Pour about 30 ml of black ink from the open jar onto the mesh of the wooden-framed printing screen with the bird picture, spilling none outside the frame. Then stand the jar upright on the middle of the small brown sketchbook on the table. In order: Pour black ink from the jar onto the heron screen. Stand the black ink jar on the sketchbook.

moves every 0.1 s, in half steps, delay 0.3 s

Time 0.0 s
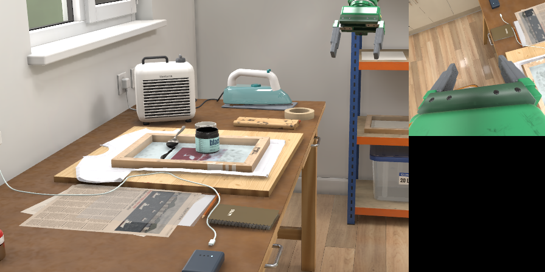C515 R590560655474575440408498538094e651472731

hold
R491504509500502500500
R477510523500506498500
R460520543502510498500
R442530561502514498500
R430536574504516497500
R425538577504518497500
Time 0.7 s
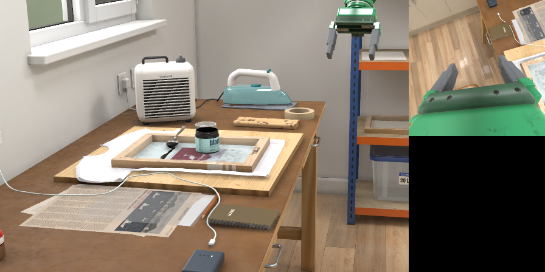C515 R587562658473576440409499541094e649472732

R425540579504518497500
R427542579504518497500
R427542577504520499500
R427544577504520499500
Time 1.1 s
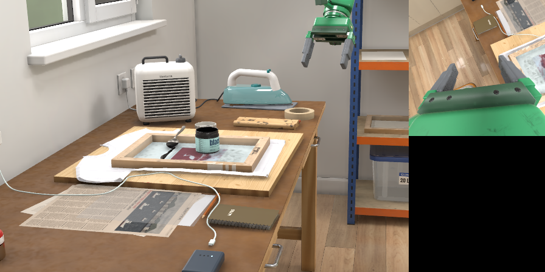C515 R570571676468578446415501552094e638477738

R427544577506518497500
R427544577506518497500e445528521
R428548575504518497500
R430548574504518499500
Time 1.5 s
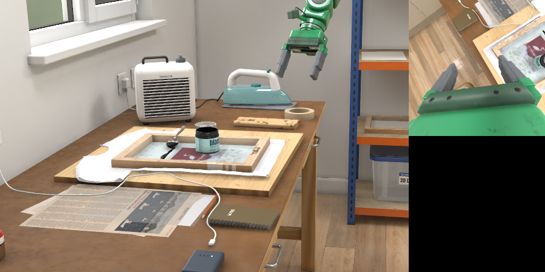C515 R554580692463580453422501563094e627482743

R430550576504520499500
R432550574504520497500
R432554572504518497500
R432556572504518497500
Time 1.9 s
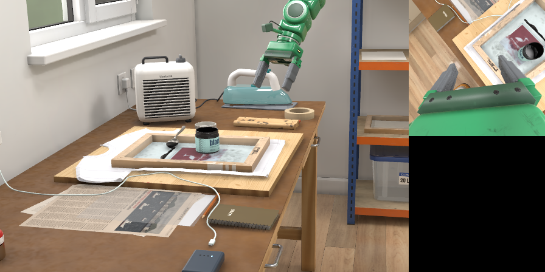C515 R539591708459582460432502573094e614490749

R432554574506520499500
R434558570506520497500
R435556568504518499500
R439556565504516499500
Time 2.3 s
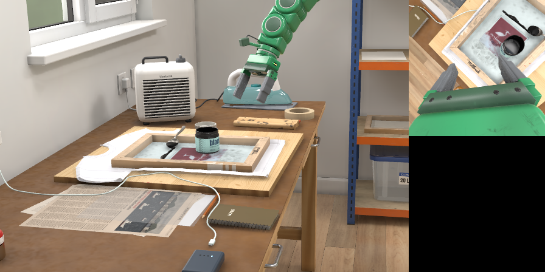C515 R524603724457584468442502581094e601499752

R451546552504514499500
R463534536502512498500
R479518519
R493506507502502500500
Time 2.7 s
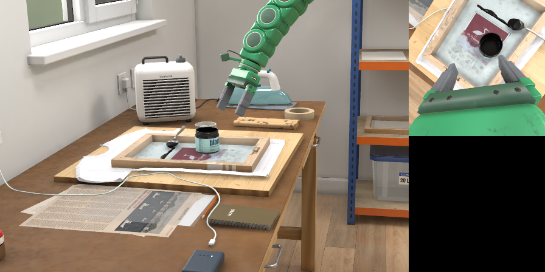C515 R511614738456586475452501588094e589509755

hold
R500500498
hold
hold
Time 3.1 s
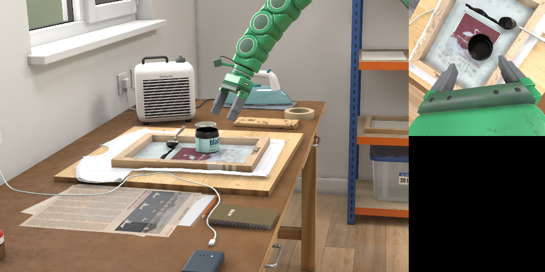C515 R509617741455586477454500589094e586511755

R497504510
R492512517
R479534507
R469558492
R464568485
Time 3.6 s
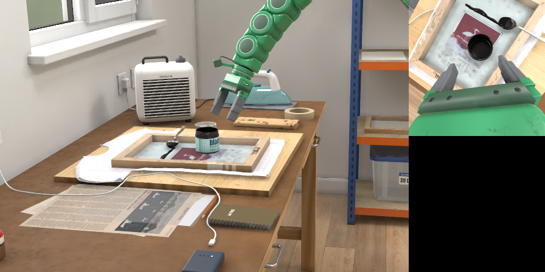C515 R508617741455586477454500589094e586511755

R466562483
R474554484500502500500
R477542487
R483526492
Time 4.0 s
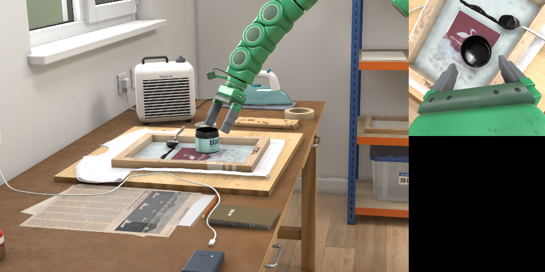C515 R502629741455587477454500589094e577524754

R490516497
R494508499
R498504500
R500500500
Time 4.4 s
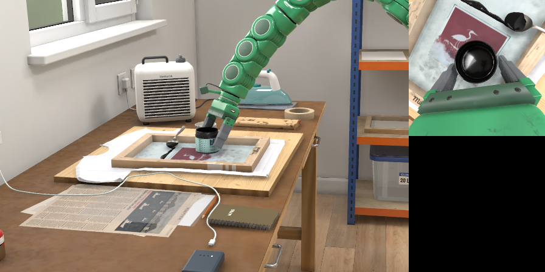C515 R498637738456587477455500589094e573529752

R500500500500500500460
R500500500500500500460
R500500500500500500460
R500498500500500500460
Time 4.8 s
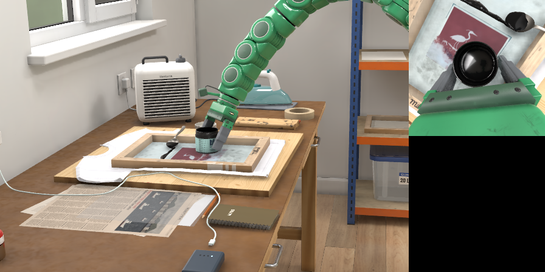C515 R497638738455587477455500589094e573530752

R500498500500500500490
R500498500500500502490
R500498500500500502490
R500490500
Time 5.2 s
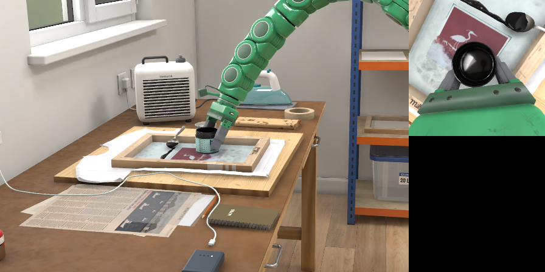C515 R497638738455587477455500589072e572530751

R502478500500498500500
R508462497
R515454494500496500500
R517460492
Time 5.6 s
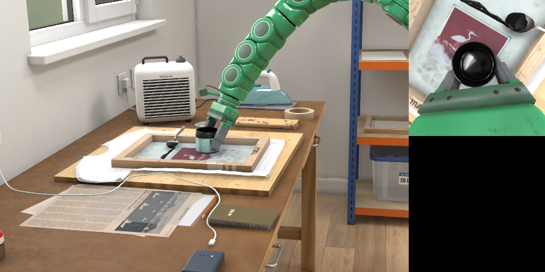C515 R497638738455586477455500589072e573530752

R515472494
hold
hold
R502500498
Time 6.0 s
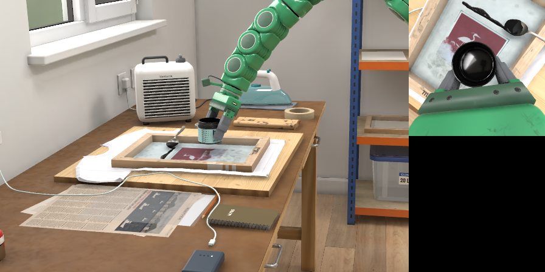C515 R500630737455586477453500588072e576523751

hold
hold
R500500500
R502498502504498499500
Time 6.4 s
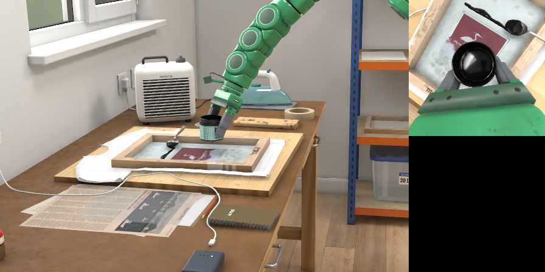C515 R501628736455586476453500588072e577521751

R503496504511498495500
R509494505519498490500e489478458
R515494506526498487500
R520494503530496488500
R528498502532494486500
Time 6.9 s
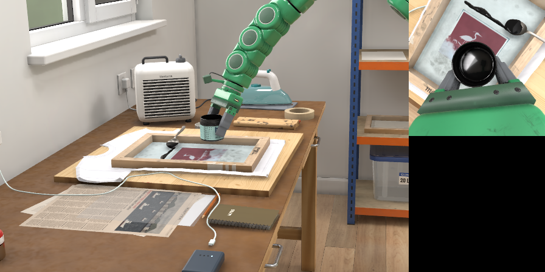C515 R501628737458589481452496588072e576519747

R533498498534494484500
R534496498536494487500
R533496496536492487500
R531494496536492487500
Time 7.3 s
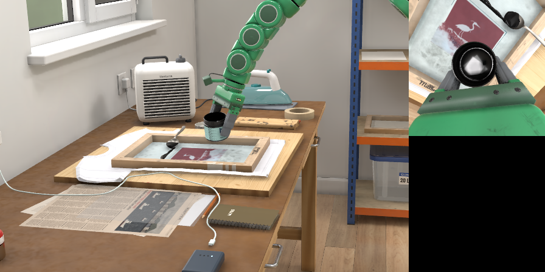C515 R506627737467594500448482584072e574514728

R527492493536494489500
R525492495536494489500
R519490494536496489500
R510488497536498489500
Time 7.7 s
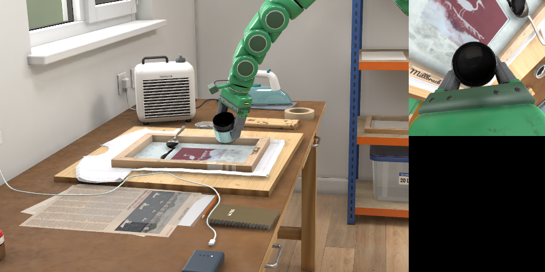C515 R513627737476594524441466574072e576516706

R506486499534498490500
R500486498529498492500
R500488500523500493500
R500490500517500494500
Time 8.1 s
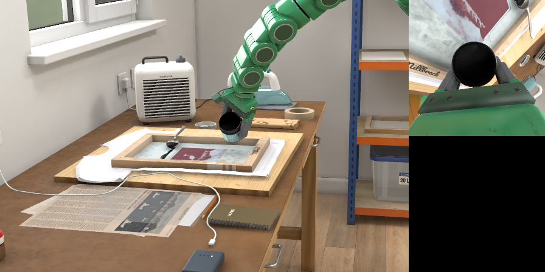C515 R517625736482586547436453561072e578524689

R498492498510500497500
hold
R500498500
hold
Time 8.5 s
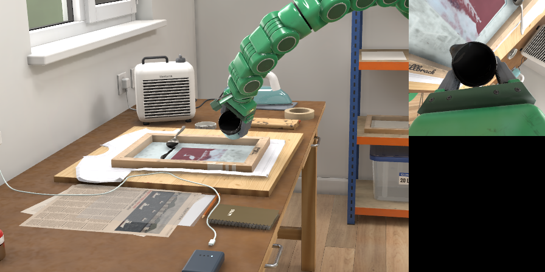C515 R517623736486579560433448553072e579529685

hold
hold
hold
hold
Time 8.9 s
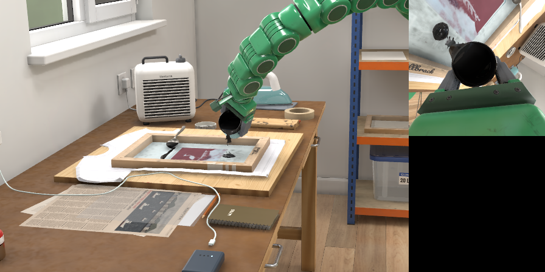C515 R517623736486578561434447553072e579529685

hold
hold
hold
hold
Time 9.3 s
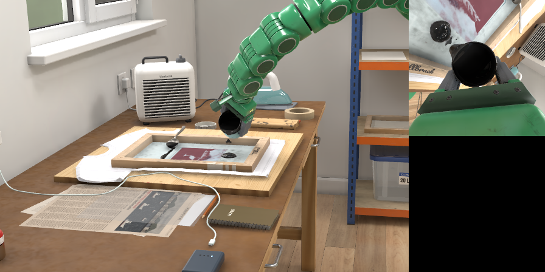C515 R517623736486578561434447553072e579529685

hold
hold
hold
R500496500506500499500
